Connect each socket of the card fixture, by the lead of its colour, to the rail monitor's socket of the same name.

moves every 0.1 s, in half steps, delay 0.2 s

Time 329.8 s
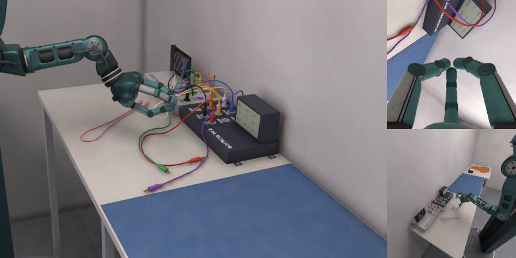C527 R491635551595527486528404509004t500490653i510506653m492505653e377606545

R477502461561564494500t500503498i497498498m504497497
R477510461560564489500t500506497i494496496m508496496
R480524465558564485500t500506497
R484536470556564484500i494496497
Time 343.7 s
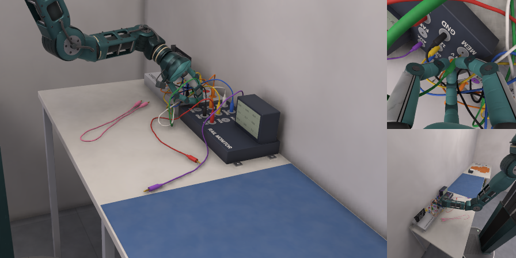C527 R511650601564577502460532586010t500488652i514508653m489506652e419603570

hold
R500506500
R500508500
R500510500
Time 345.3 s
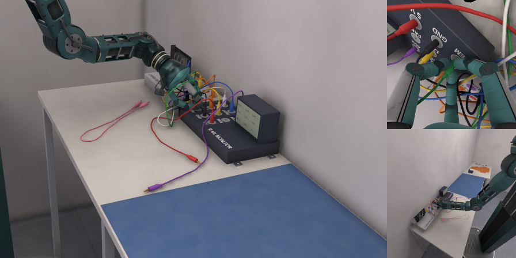C527 R511656601565576501461532586008t500488652i511506651m490506652e421602571

hold
hold
R503524499497500501500
hold
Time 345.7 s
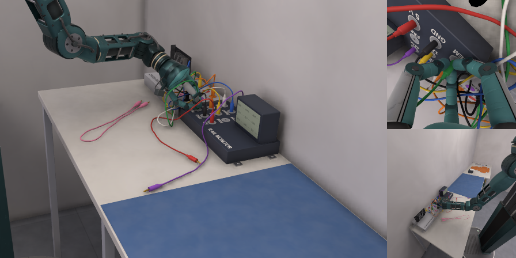C527 R511656601564577502460531586007t500487652i510506650m489506652e421602572

hold
hold
R503510499500500500500i485491490m520489487
R500502500t500511494i491495494m513492492
R498500499t500500498i500500499m502499498
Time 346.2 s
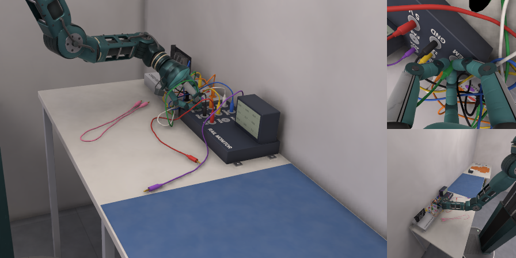C527 R511656601563577501460531586007t500487652i510506650m490506652e421602572

R498500499500500500500t500494500i506504502m494503501
R501496498500500512500t500493500i507504502m493504500
R506492499499500528500t500494501i508505503m493504501
R510488499499500535500t500498501
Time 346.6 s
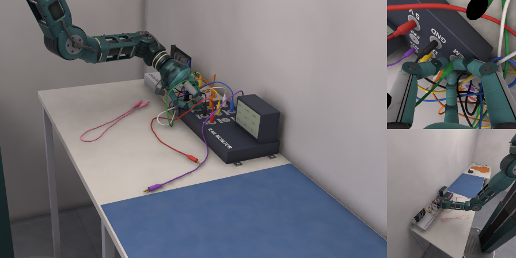C527 R511656601560580501459530586016t500482652i513508651m486508652e421602571

R510488499499500535500i502501500m496502501
R506492502499500521500t500501500i499500500m497502501
hold
R497500501499500502500
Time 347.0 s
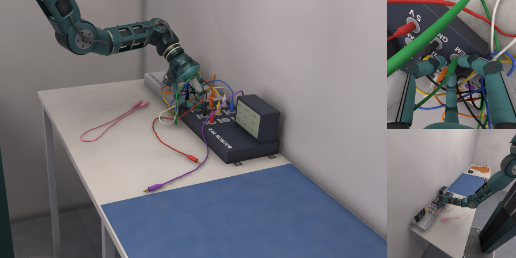C527 R512654601541591500453521586024t500480653i518510653m482510652e428599574

Rt500504500i497498500m500500501
Rt500506500i495497500m504498501
Rt500506500i495497500m504498500
Rt500506500i495497500m505497500
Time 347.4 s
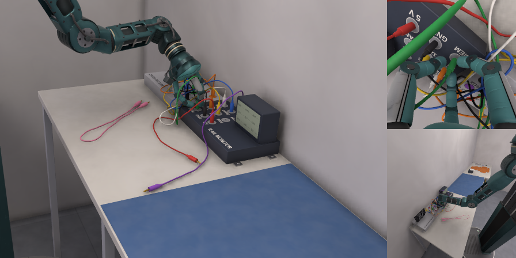C527 R511654601540591500453521586018t500484653i515509653m483510653e429599575

Rt500506500i495497500m505497500
Rt500501499i499499499m505497500
R500500500t500506497i492496496m506497497
Rt500516492i481489488m517490489
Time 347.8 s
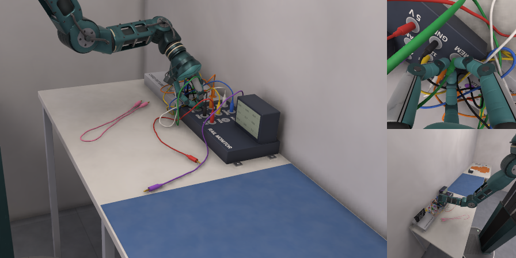C527 R511654601541591500453521586010t500488654i512507654m488507653e429599575

Rt500521489i475486484m523487484
hold
hold
hold
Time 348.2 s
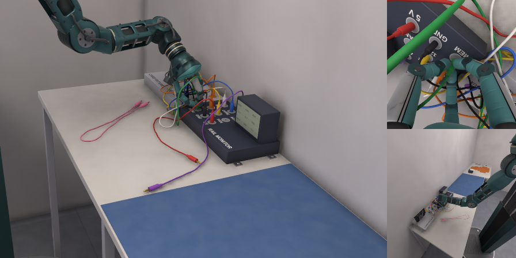C527 R511654601540592500453521586007t500489653i510506653m489506653e429599575

hold
R503504499
R503510499t500520489i476486483m523487484
R500516500t500522487i473484480m526485481
R500522500t500525485i471483477m528484478
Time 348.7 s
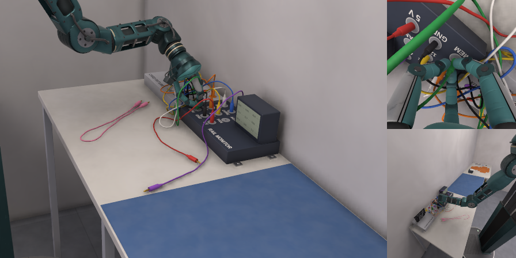C527 R511654601540591500453521586006t500489653i510506653m489506653e429599575

R503526499t500526484i470482476m529483476
R503526499
Rm529483477
R503524499
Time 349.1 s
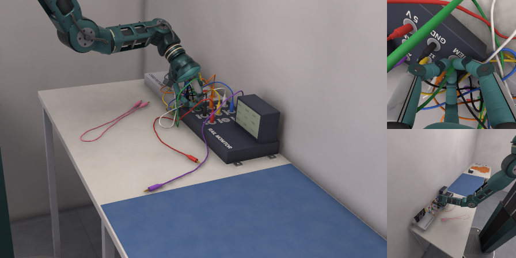C527 R511655601541591500453521586006t500490653i510506652m489506652e429598575

hold
hold
R500512500500500500500t500523486i473484480m526485480
R500504500t500511493i486492490m514492490
R500502500t500496498i501501498m499500498
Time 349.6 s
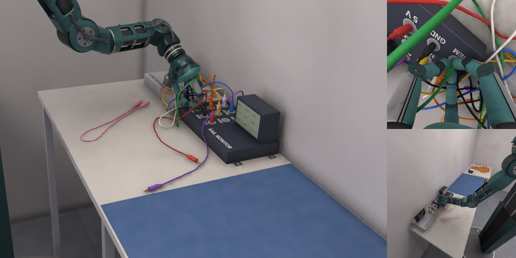C527 R511655601541591501453521586006t500489653i510506652m489506652e429598575

Rt500491500i507504500m494504500
R496496500t500491500i508504501m493504501
R493488500t500494501i507504502m494504502
R493476500t500498500i502501501m495503501
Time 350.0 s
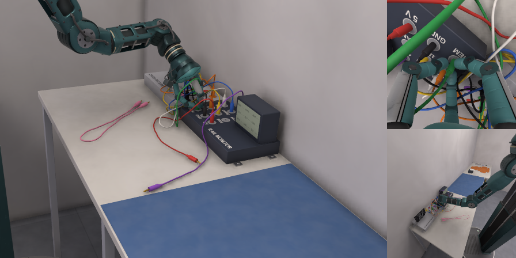C527 R511655601541591500453521586019t500481652i515509652m485508652e428599574

R495464497501502498500
R488452492507504493500
R479446484519506486500t500501501
R471450479538514475500
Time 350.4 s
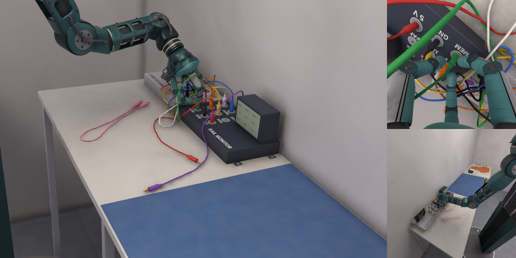C527 R510649600542591501454520587024t500480652i517510653m482510652e427600573

R469456475558524466500m501499500
R469464470569534464500m502499500
R471470467571538467500
R473480464571542475500t500500499
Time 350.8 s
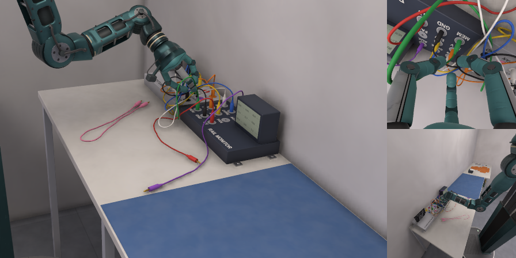C527 R504638595564573524472493596023t500481653i517510653m482511653e410607559

R477488461572546480500t500504499i497498500m503499500
R481496459573550483500t500506500i495497500m505497500
R486500460573552487500i495497500
R488504459570554491500t500505500i495497500m505497500
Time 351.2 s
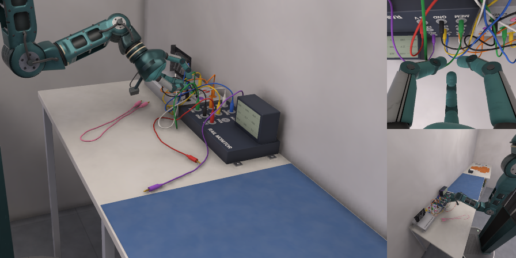C527 R500634589582548532495451587019t500483652i516509653m484510653e399608550

R492506461569554492500t500506500i495497500m505497500
R493508462571554494500t500505500i495497500m505497500
R495510463570556495500t500505500i495497500m505497500
R498510463569556497500t500506500i494497500m505497500
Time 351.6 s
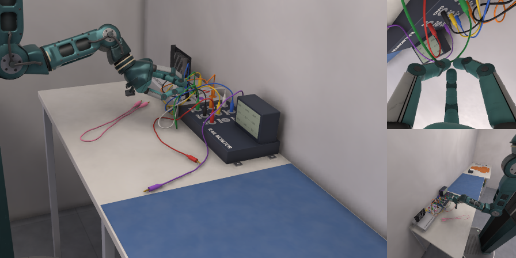C527 R497634580595528516518414547005t500490653i510506653m489506653e390608545

R500512464568558499500t500506499i494497499m505497499
R500514464567558500500t500507499i493496499m507496499
R501516465567558500500i493496498
R504518464565560502500t500502498i497498497m504498498
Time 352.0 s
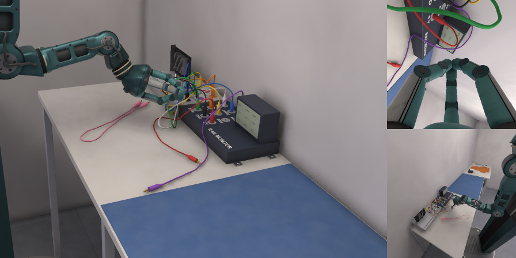C527 R497637570595526484523404482000t500493655i507504655m492504655e388608545

R505520463564562504500
R507524464563562503500
R508526465562562504500t500504498i495497497m504497497
R510530463561562506500t500505498i494496497m506496497
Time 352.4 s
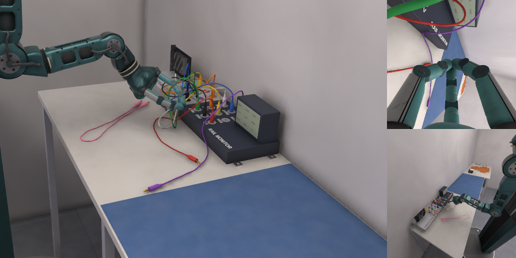C527 R497641562584539462508422438000t500492654i507504654m493504654e390608546

R510532463556560505500i493496497m506496497
R508536465545554508500
R509534468533542507500i495497497m505497497
R507532471518524505500
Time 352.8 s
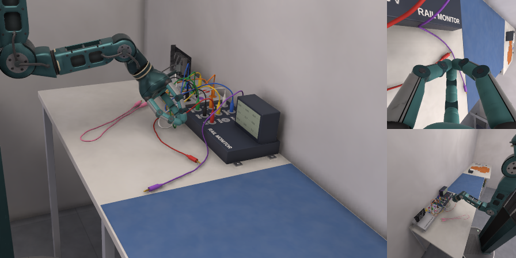C527 R499650553558564449472457414000t500493654i507504654m493504654e397609549

R504530476506508502500
R503518485
R500506496500500500500
R500500500
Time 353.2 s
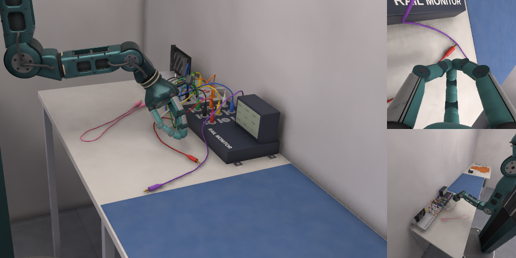C527 R500656548551569449464464414000t500493654i507504654m493504654e399608550

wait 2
Rt500504497
hold
Ri494497497
Rt500506497i493496496m507496496
R501502498t500505497
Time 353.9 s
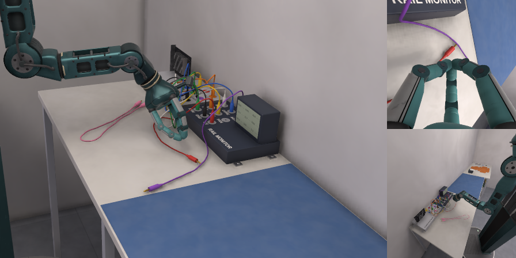C527 R500656548551569449464464414000t500493653i507504654m493504654e399608550

R511508490t500500498i498499497m502499497
R520512480t500492499i505503498m494503498
R525514476t500488500i510506499m490506499
R525518476
R524522478t500495500
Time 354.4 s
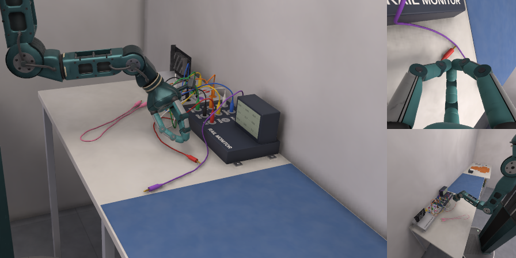C527 R503657545551569449464464414005t500488652i509505652m491505652e402608550

R519524481501502498500
R513524487
R507522493500500500500t500501500
R502518497i499500500
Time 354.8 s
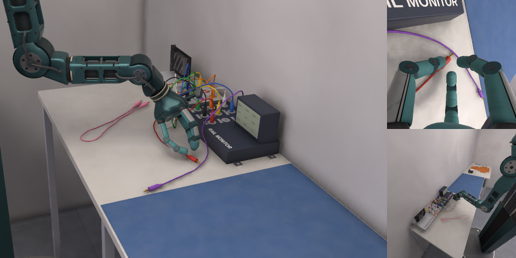C527 R507662541551569449463464414022t500481652i517510652m483510652e406608550

R500514500m501500500
R500510500
R500506500t500503500i497498500m503498500
R500508500t500504501i496498500m504498500
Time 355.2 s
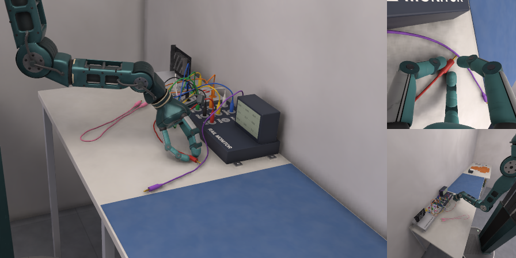C527 R508666540551569449463464414021t500482652i516509652m483510652e407608550

R500508500i496497500m504498500
Rt500503501i496497500m504498500
R498508499t500500499i499499499m501499499
Rt500503498i496498497m505497497
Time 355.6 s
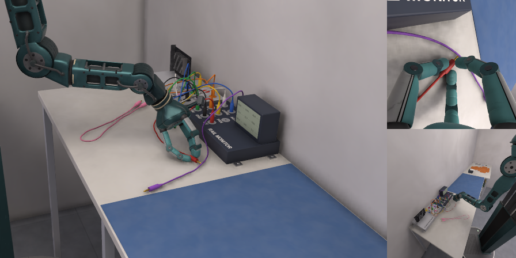C527 R508666540551569449463464414013t500487652i513508653m487508652e408608550

Rt500506497i493496496m508495495
Rt500505498
R497504501
R497498501501498503500i499499499
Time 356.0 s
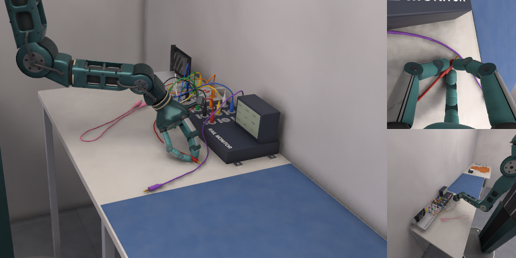C527 R509667540551569449463464414006t500488651i507504650m488507652e408608550

R497488501502496501500
R499478502500490500500t500504498i501501500m506497497
R498472503498482499500t500502499i504502502m503498499
R494472506500476500500
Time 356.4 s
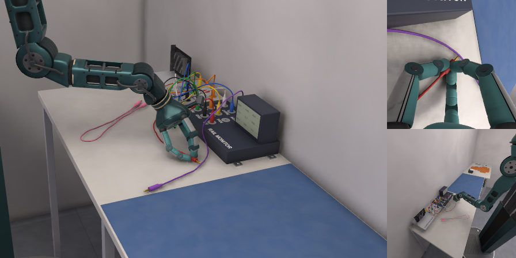C527 R508666540552570450464464414005t500488652i505503648m488507652e407608550

R493476507500470500500
R495480511500464500500
R494482513500460500500
R499482513500456500500
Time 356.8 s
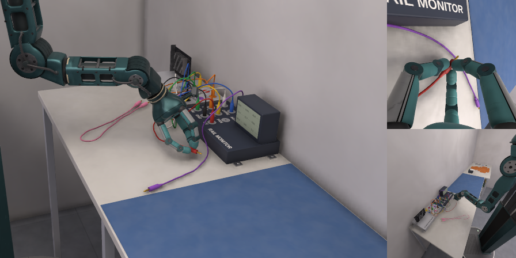C527 R507659542561569461483464408008t500487652i508505650m487507652e403608549

R503482514500452500500
R508482513500448500500
R512486510500448500500
R518488509500448500500t500503498i499499499m505497497
